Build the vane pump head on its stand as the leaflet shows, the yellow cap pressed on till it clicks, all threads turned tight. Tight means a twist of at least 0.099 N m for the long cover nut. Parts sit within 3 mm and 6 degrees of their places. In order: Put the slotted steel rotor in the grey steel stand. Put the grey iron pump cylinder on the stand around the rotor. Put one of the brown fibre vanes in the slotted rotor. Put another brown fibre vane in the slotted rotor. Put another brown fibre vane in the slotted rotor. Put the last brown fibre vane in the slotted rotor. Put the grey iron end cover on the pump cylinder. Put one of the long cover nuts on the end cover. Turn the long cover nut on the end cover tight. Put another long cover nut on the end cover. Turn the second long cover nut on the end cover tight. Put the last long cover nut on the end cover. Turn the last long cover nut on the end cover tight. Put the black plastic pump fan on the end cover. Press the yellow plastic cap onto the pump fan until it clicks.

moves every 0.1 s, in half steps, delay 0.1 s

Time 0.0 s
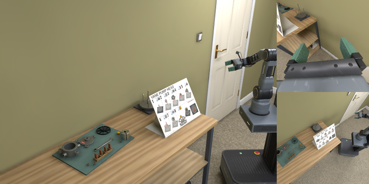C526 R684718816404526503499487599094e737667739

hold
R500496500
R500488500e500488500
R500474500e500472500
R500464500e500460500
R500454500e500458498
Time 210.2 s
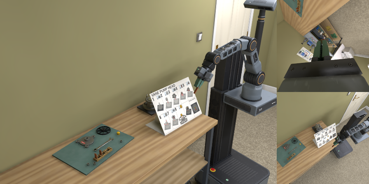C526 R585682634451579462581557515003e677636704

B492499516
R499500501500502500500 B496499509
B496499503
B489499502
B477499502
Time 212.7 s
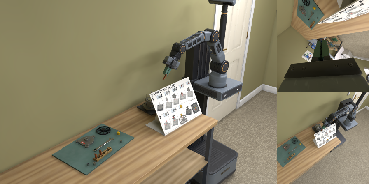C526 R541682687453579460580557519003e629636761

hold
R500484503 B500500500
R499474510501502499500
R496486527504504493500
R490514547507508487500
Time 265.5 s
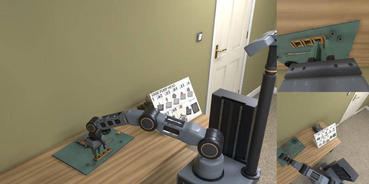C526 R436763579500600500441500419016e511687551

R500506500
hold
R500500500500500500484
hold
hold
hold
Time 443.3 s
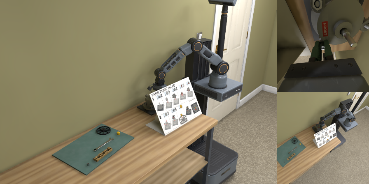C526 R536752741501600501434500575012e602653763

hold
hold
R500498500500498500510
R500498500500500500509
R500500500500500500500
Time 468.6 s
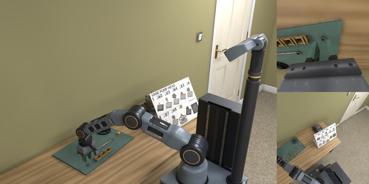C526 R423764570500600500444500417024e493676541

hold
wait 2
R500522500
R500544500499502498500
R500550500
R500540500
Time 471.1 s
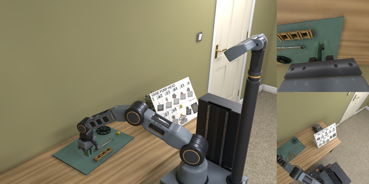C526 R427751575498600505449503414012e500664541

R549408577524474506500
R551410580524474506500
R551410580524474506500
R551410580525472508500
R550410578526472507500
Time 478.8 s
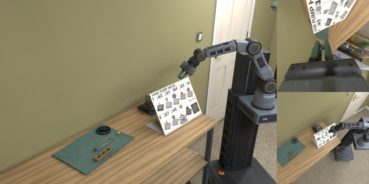C526 R565686677439579493574554459012e679636692

B464497574
B466497568
R499500502 B468497564
B470498559
B473498552
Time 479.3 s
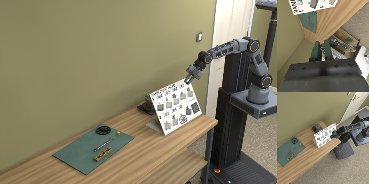C526 R573686657443579476582553480012e679636701

B476498548
B479498543
R500500500 B482498536
B485499529
B488499522
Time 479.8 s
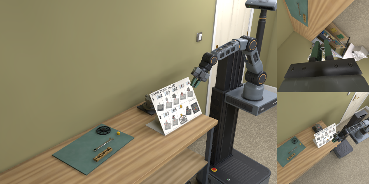C526 R581686645448579467584553495012e678636707

R500500500 B492499516
R499500501 B496499510
B497499505
B490499503
B479499502
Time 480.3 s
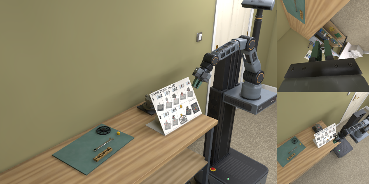C526 R583686643450579464584554499012e677636710

B467499499
B456500494
B447500494
B441500495
B437500495
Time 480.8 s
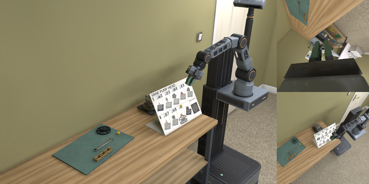C526 R572686655450579463584554501012e664636724

B435501495
B436501496
B439501497
B444501498
B452501499
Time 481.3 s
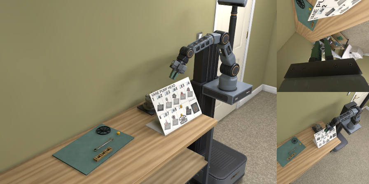C526 R547686683451579463585553501012e638636754

B463501500
B474501500
B486501500
hold
hold
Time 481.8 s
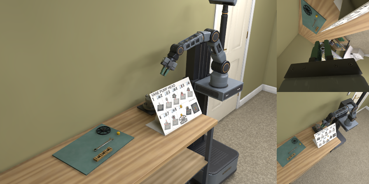C526 R537686695450579463585553500012e630636763

hold
hold
hold
hold
hold
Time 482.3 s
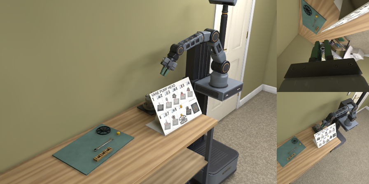C526 R537686694450579463584553500012e630636763

hold
R500486503 B500500500
R497474508501502499500
R490484524503504492500
R481510541506508486500
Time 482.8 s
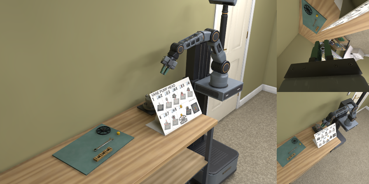C526 R537683695451579464585553500012e630636763

R470546561509512480500
R464572578512516478500
R460586588512518475500
R458588592513518473500
R458588592513518473500
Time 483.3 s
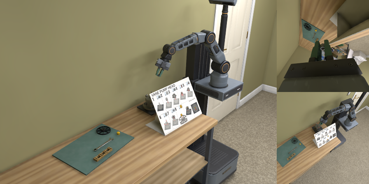C526 R529696712463590476593537493012e622640764

R460588591513518473500
R460588591513520473500
R460588591513520473500
R461588590513518473500
R464590584512516475500
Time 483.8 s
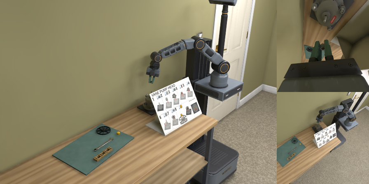C526 R518720737484598492597514480012e605652767

R473592564509512480500
R482592542507508487500
R492574521503506494500
R497552508501502499500
R499526501500500500500
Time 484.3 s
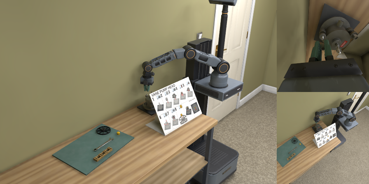C526 R512744752500600500595500470012e592671770

hold
hold
hold
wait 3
R501502499
R501506499501500499500
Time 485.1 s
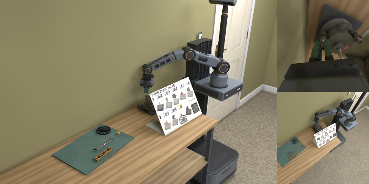C526 R512747752500600500595500470012e591672770

R501510499
R500512500
R500512500
R500512500
R500512500
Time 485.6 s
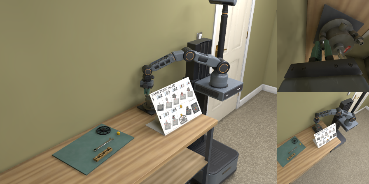C526 R512749752501600501595500470012e590674770

R500510500
R500510500
hold
R500500500
hold
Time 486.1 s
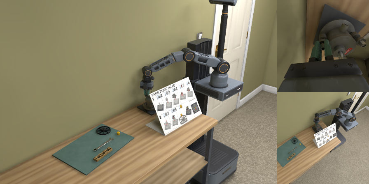C526 R512751752501600501595500470012e590675770

hold
hold
hold
R500500500500542500500
R500500500500584500500
R500500500500600500500
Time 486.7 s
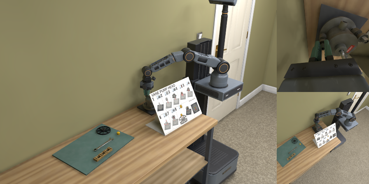C526 R512751752501600501582500443012e590675770

R500500500500600500500
R500500500499600501500
R500500500499600501500
R500500500500600500500
R500500500500600500500
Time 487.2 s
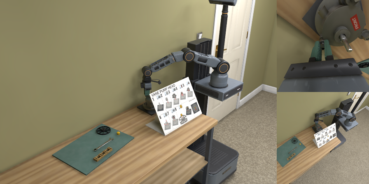C526 R512751752501600500512500401012e590675770

R500500500499600501500
R500500500500600500500
R500500500500600500500
R500500500501600501500
R500498500500602500500
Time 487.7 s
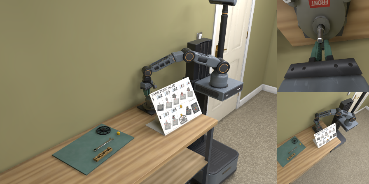C526 R512752752501600500427501432012e590675770

R500498500499602501500
R500498500501600501500
R500498500500600500500
R500498500499600501500
R500498500500600503500
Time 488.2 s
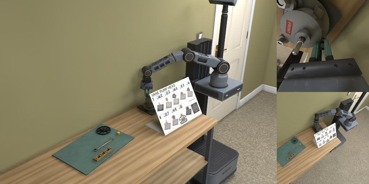C526 R512752752501600501404501528012e590675770

R500498500500600500500
R500498500500594500500
R500498500500560500500
hold
hold
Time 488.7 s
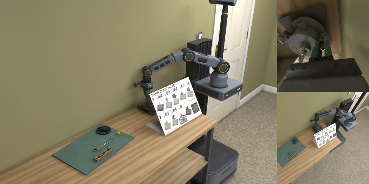C526 R512752752501600501440500580012e590675770

hold
R500500500500502500510
R501500499500494500509
R500500497500458500500
R500500497500420500500
R500500500500402500500
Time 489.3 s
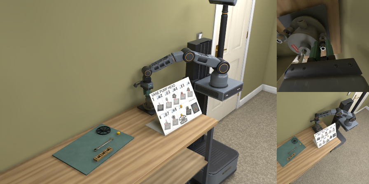C526 R512751752501600501430500572022e590675769

R501500501500400500500
R501500501500400500500
R500500500500400500500
R500500500500400500500
R500500500500400500500
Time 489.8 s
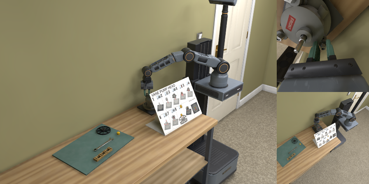C526 R512752752501600501401501488021e590675770

R500500500500398500500
R500500500501398499500
R500500500501400499500
R500500500500400500500
R500500500500400500500
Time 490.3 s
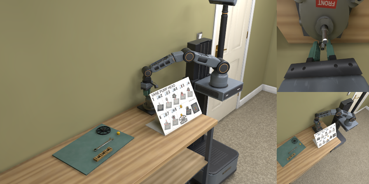C526 R512752752501600501452501412021e590675769

R500498500500400500500
R500500500500400500500
R500500500501400499500
R500500500501398499500
R500500500500398500500
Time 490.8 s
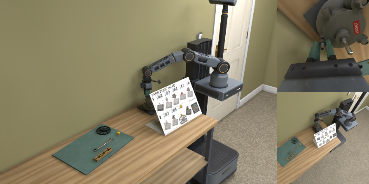C526 R512752752501600501551500414021e590675769

R501500501500400500500
R500498500500408500500
R500500500500442500500
R500500500500478500500
hold
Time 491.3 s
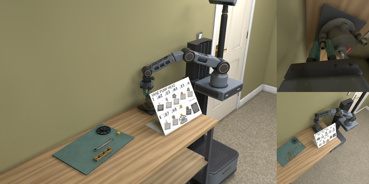C526 R512752752501600500595499470021e590675770

R500500500500500500479
R501500499
hold
hold
hold
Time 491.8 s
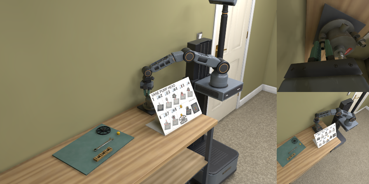C526 R512752752501600500596500471015e590675770

hold
R500500500500508500500
R500500500500542500500
R500500500500580500500
R500500500500598500500
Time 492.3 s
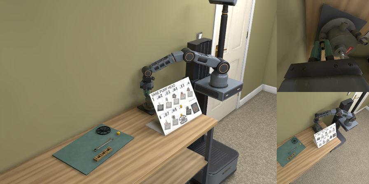C526 R512752752501600501591500458014e590675770

R500500500500600500500
R501500499500600500500
R501500499500600500500
R501500499500600500500
R501498499500600500500
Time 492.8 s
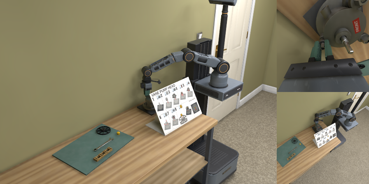C526 R512752752501600501521501402014e590675770

R501498499499600501500
R501498499499600501500
R501498499500602500500
R501498499500602500500
R501498499500600500500
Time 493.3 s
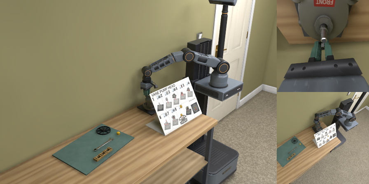C526 R512752752501600501433501426014e590675770

R500498497500600500500
R500498497500600500500
R500498497499600501500
R500498497500602503500
R500498497500602500500
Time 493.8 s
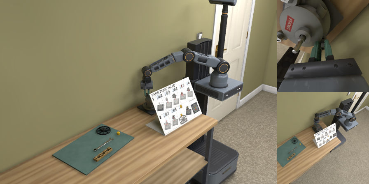C526 R512752752501600500402501519014e590675770

R500498497500600500500
R500498497499594501500
R500498497499558501500
R500498497500520500500
hold
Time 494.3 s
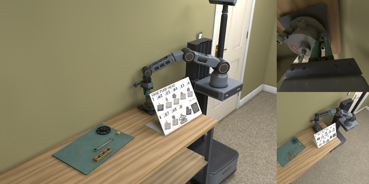C526 R512752752501600500439500579014e590675770

hold
R499498499500500500510
R499498499501500501507
hold
R500500497
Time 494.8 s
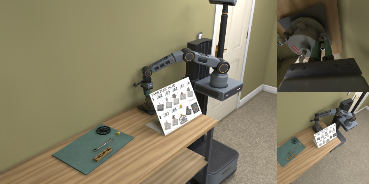C526 R512752752501600501441500581018e590675770

R500500500500492500500
R500500500500456500500
R500500500500416500500
R500500500500396500500
R500500500499394499500
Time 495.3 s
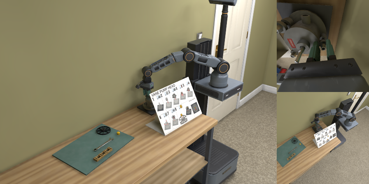C526 R512752752501600501413500549021e590675769

R500500500499394499500
R500500500500394500500
R500500500500394500500
R500500500501394499500
R500500500501396499500
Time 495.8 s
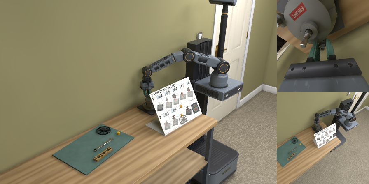C526 R512752752501600500411501454021e590675770

R500500500500396500500
R501500501500394500500
R501500501500394500500
R500498500500394500500
R500498500500394500500
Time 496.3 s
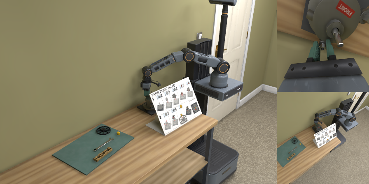C526 R512752752501600500499500400021e590675770

R500500500500394500500
R500500500501394499500
R500500500501394499500
R501500499500402500500
R501500499500440500500
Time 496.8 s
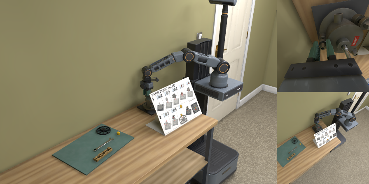C526 R512752752501600501577500436021e590675770

R500498500500478500500
hold
R500500500500500500479
hold
hold
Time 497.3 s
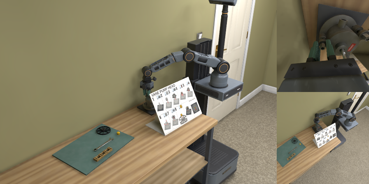C526 R512752752501600501587500452020e590675770

hold
hold
hold
R500500500500508500500
R500500500500544500500
R500500500500584500500
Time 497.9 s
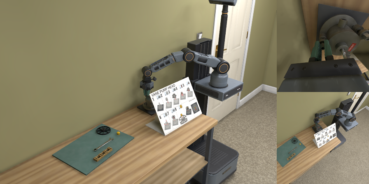C526 R512752752501600501586500449012e590675770

R500500500500602500500
R501500499500606500500
R501500499499606501500
R501500499499606501500
R501500499500606500500
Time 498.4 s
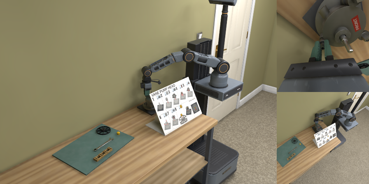C526 R512752752501600501515500401012e590675770

R501500499500604500500
R501500499500604500500
R501500499500606500500
R501500499499606501500
R500500497500606500500
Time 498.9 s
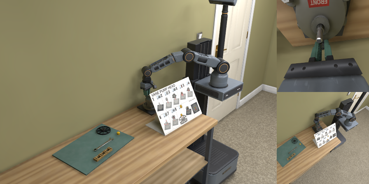C526 R512752752501600501426501433012e590675770

R500500497500606500500
R500500497500606503500
R500500497500606503500
R500500497500606500500
R500500497500606500500
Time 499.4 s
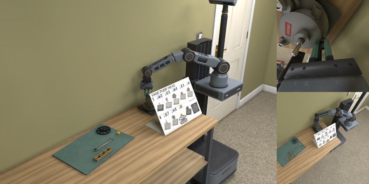C526 R512752752501600501403501526012e590675770

R500498497499598501500
R500498497499560501500
R500498497500522500500
hold
hold
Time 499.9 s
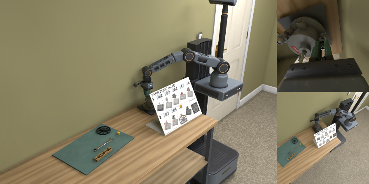C526 R512752752501600501441500580012e590675770

R499498499500498500510
R499500499500498500509
hold
hold
hold
hold
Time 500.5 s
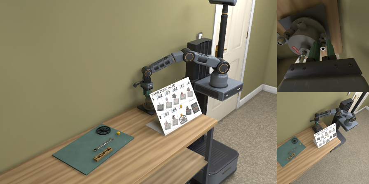C526 R512752752501600501440500580021e590675770

R500500500500494500500
R500500500500458500500
R500500500500420500500
R500500500500402500500
R501500499500400500500
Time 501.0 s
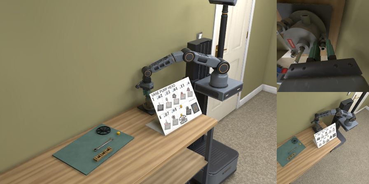C526 R512752752501600501414501551021e590675769

R501500499500400500500
R500498500500400500500
R499498501500400500500
R500500500500400500500
R500500500500398500500
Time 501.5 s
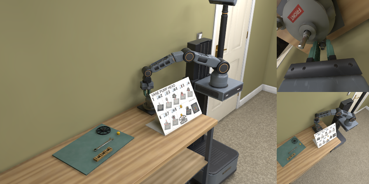C526 R512752752501600501412501452021e590675769

R500500500500398500500
R500500500500400500500
R500500500501400499500
R500498500501400499500
R500500500500400500500
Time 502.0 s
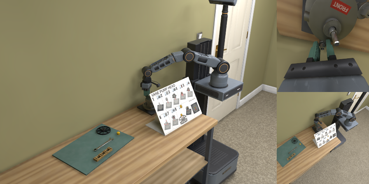C526 R512752752501600501478501402021e590675770

R500500500500400500500
R500500500501398499500
R500500500501398499500
R500500500500400500500
R501500501500400500500
